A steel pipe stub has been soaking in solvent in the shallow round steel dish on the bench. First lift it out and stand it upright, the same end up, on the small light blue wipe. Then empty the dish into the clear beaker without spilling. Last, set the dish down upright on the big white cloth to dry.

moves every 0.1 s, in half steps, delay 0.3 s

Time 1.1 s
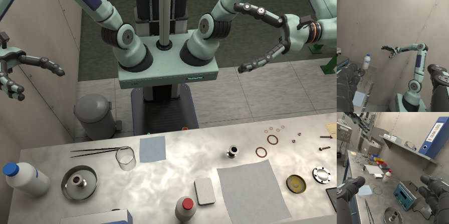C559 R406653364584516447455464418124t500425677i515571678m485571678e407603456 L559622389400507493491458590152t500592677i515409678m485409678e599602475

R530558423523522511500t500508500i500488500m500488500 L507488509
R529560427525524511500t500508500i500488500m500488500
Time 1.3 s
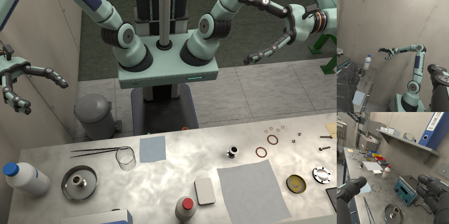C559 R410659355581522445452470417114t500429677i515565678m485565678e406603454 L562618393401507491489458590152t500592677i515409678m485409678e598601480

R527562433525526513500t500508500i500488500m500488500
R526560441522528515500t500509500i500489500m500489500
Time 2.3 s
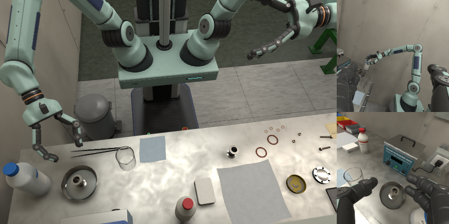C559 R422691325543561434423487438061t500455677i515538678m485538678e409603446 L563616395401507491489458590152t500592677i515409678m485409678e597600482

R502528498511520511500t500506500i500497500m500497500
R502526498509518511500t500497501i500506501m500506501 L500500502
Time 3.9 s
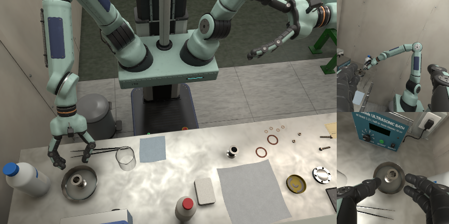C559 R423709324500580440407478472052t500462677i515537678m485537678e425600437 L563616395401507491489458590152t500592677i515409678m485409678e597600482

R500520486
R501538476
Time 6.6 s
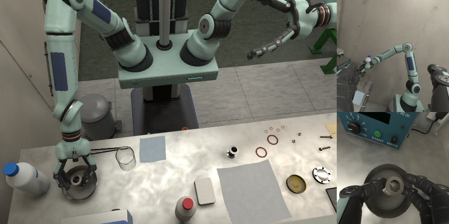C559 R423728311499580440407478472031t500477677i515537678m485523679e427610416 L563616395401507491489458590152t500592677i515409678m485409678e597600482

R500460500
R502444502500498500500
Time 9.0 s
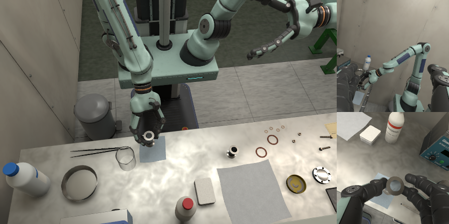C559 R490711349513580441416477451030t500478677i515537678m485524680e443595446 L563616395401507491489458590152t500592677i515409678m485409678e597600482

R502516500
R502516500
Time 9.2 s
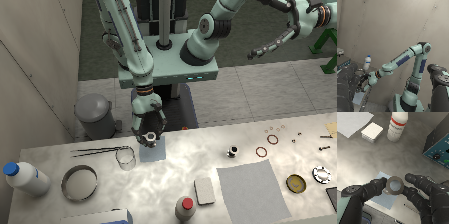C559 R491714350514580441416478450030t500478677i515537678m485524680e449596445 L563616395401507491489458590152t500592677i515409678m485409678e597600482

R501518504502500500500e490504481
R499518504e468508470
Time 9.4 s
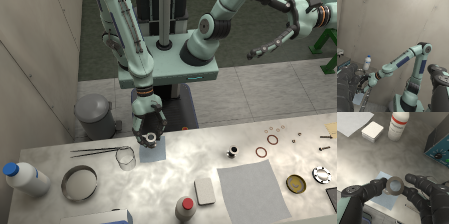C559 R491716350514580441416478450030t500478677i515537678m485524680e451596444 L563616395401507491489458590152t500592677i515409678m485409678e597600482

R500514500e458510466
R500514500500498500500e460510467
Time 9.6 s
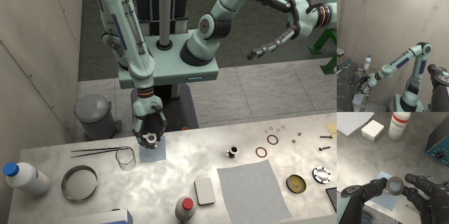C559 R492718350514580441416478450030t500478677i515537678m485524680e453596444 L563616395401507491489458590152t500592677i515409678m485409678e597600482

R502512500e464510469
R500512500e466512469
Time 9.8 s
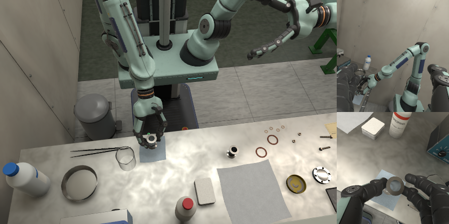C559 R492720351513580442416478450030t500478677i515537678m485524680e450597440 L563616395401507491488458590152t500592677i515409678m485409678e597600482

R500514500e468514470
R500514500e470514470
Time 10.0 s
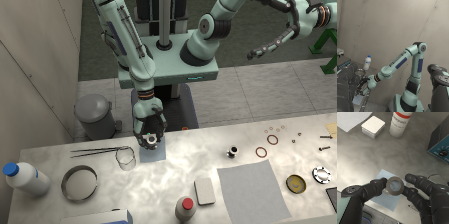C559 R492721351514580442417478450030t500478677i515537678m485524680e446598437 L563616395401507491488458590152t500592677i515409678m485409678e597600482

R500514500e470516470
R500514500498500498500e470518470
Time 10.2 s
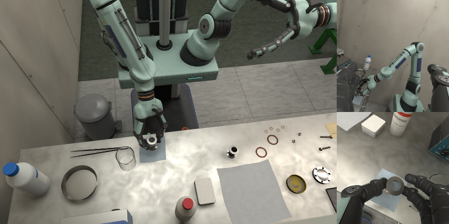C559 R492723351514580442417478450030t500478677i515537678m485524680e442599433 L563616395401507491488458590152t500592677i515409678m485409678e597600482

R500512500e479514477
hold
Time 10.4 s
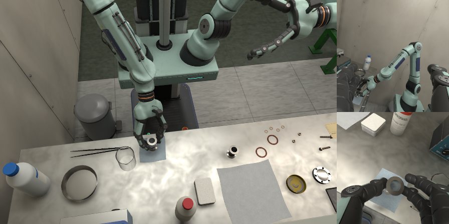C559 R492724351514580442417478450030t500478677i515537678m485524680e439601430 L563616395401507491488458590152t500592677i515409678m485409678e597600482

hold
hold
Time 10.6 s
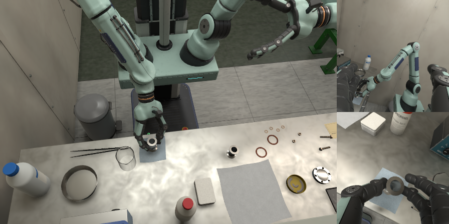C559 R492726351514580441416478450030t500478677i515537678m485524680e436603427 L563616395401507491488458590152t500592677i515409678m485409678e597600482

hold
R500502500
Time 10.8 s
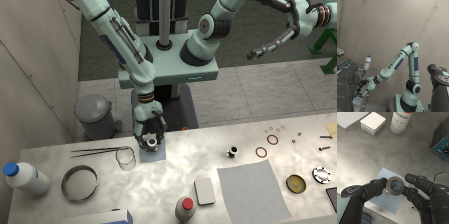C559 R492726351514580441416478450030t500478677i515537678m485524680e435603425 L563616395401507491488458590152t500592677i515409678m485409678e597600482

R500504500e493506491
R500508500e488508486
R498510500e486510482
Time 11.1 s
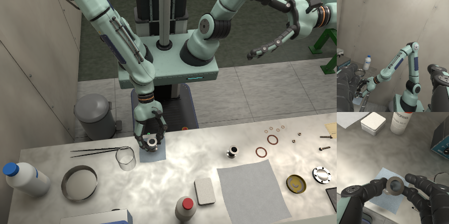C559 R492726351514580441416478450030t500478677i515537678m485524680e435603425 L563616395401507491489458590152t500592677i515409678m485409678e597600482

R500508500e488510484
R500508500e490510487
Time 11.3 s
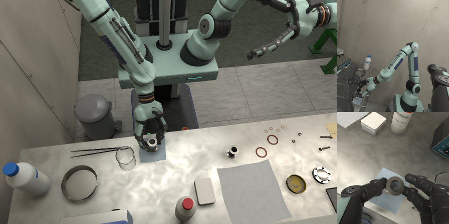C559 R492727351514580441416478450030t500478677i515537678m485524680e434604425 L563616395401507491489458590152t500592677i515409678m485409678e597600482

Re491508489
R502504502
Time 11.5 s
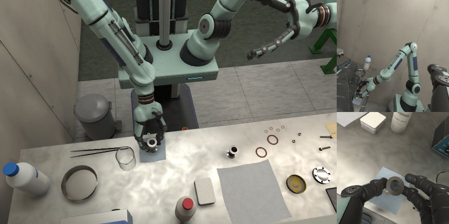C559 R492728351514580441416478450030t500478677i515537678m485524680e433605423 L563616395401507491489458590152t500592677i515409678m485409678e597600482

hold
hold
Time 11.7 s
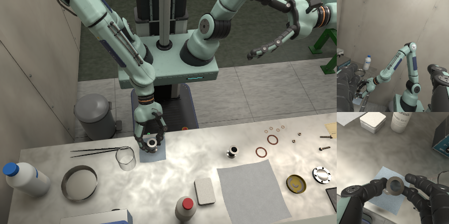C559 R492729351514580441416478450030t500478677i515537678m485524680e432606421 L563616395401507491488458590152t500592677i515409678m485409678e597600482

hold
hold
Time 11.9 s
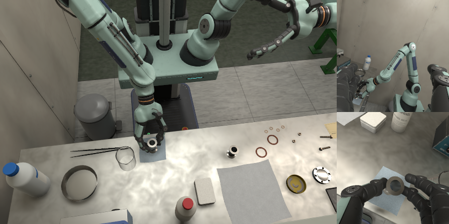C559 R492729351514580441416478450030t500479677i515537678m485524680e431606420 L563616395401507491489458590152t500592677i515409678m485409678e597600482

R498500500t500500499m500496499
Rt500500499m500499500
Rt500499500m500501500
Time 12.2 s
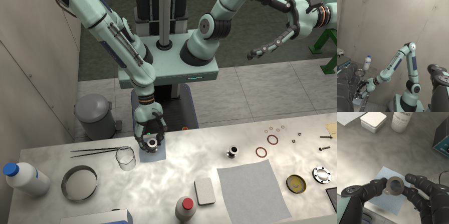C559 R492729351514580441416478450030t500479677i515537678m485524680e432606420 L563616395401507491489458590152t500592677i515409678m485409678e597600482

R500498500i500501500
R500498502t500499500i500502500m500501500
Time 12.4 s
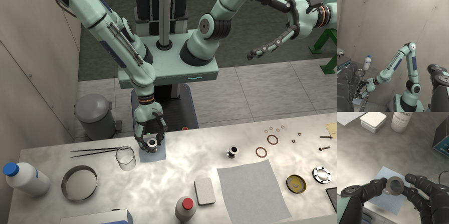C559 R492729351514580441416478450030t500478677i515537678m485524680e431606420 L563616395401507491489458590152t500592677i515409678m485409678e597600482

Rt500499500m500501500
Rt500496500i500505500m500505499
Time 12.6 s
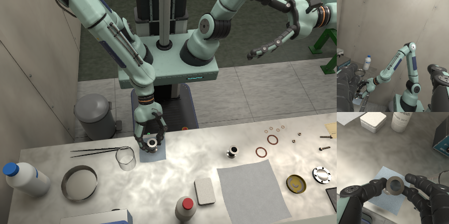C559 R492729351514580441416478450032t500477677i515537678m485525680e431606420 L563616395401507491489458590152t500592677i515409678m485409678e597600482

R500496502t500490500i500508500m500508499
R499488504t500487500i500510500m500510499
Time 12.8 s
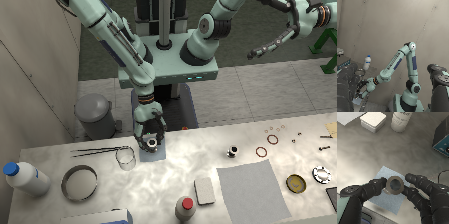C559 R492729351514580441416478450033t500477677i515538678m485525680e431606421 L563616395401507491489458590152t500592677i515409678m485409678e597600482

R497478508t500487499i500511500m500510499
R493464509500502500500t500488499i500512500m500511499
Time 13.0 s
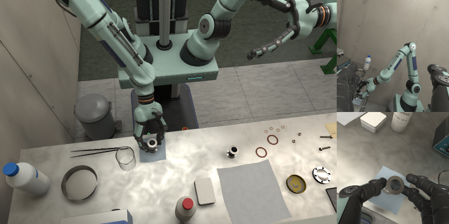C559 R492729351514580441416478450037t500474677i515540678m485528679e431606421 L563616395401507491489458590152t500592677i515409678m485409678e597600482

R487448510500504498500t500489499i500512500m500511499
R472434511502506496500t500489500i500512500m500511500
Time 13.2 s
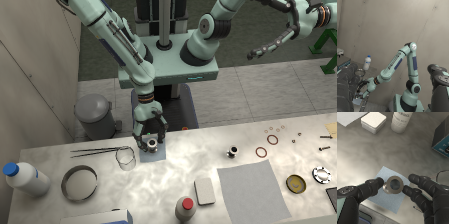C559 R492727352514580441416478450052t500466677i515546678m485534679e431606422 L563616395401507491489458590152t500592677i515409678m485409678e597600482

R455428504502508496500t500489500i500511500m500511500
R435434490501512494500t500488500i500511500m500511500
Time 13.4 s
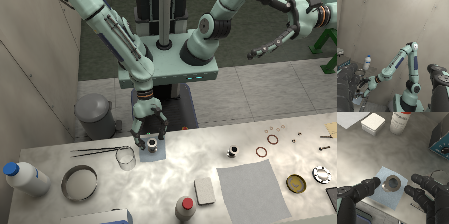C559 R491723353514580441416478451066t500459676i515553678m485540678e430604426 L563616395401507491489458590152t500592677i515409678m485409678e597600482

R419448474501514492500t500488500i500511500m500512500
R410468462503514492500t500488500i500512500m500512500
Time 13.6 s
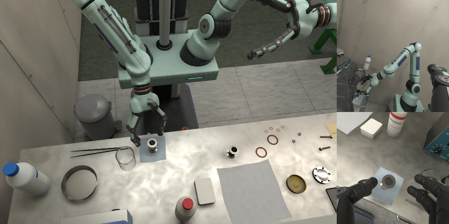C559 R487715354514580441414480453080t500452676i515561678m485547678e427601434 L563616395401507491489458590152t500592677i515409678m485409678e597600482

R407484456503514492500t500489500i500512500m500512500
R405494452501516492500t500489500i500511500m500511500
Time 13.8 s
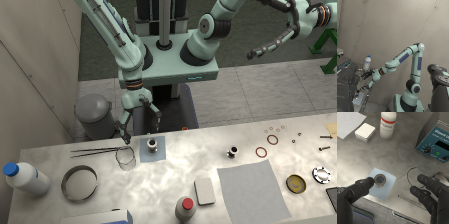C559 R480708352513579441412482457094t500445676i515567678m485553678e422600442 L563616395401507491489458590152t500592677i515409678m485409678e597600482

R406498450501516494500t500488500i500511500m500511500
R405500452501514494500t500488500i500510500m500511500
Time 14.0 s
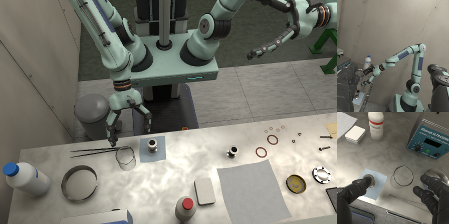C559 R470706348513580441409485461109t500437677i515575678m485561678e419599447 L563616395401507491489458590152t500592677i515409678m485409678e597600482

R405500452501514492500t500489500m500511500
R406502450501514492500t500492501m500511500
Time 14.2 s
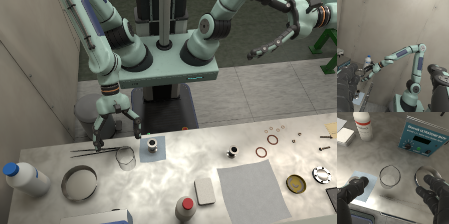C559 R460705342511580441406488467122t500430677i515582678m485568678e417600448 L563616395401507491489458590152t500592677i515409678m485409678e597600482

R408506450501514494500t500491500m500510500
R411512452501514494500
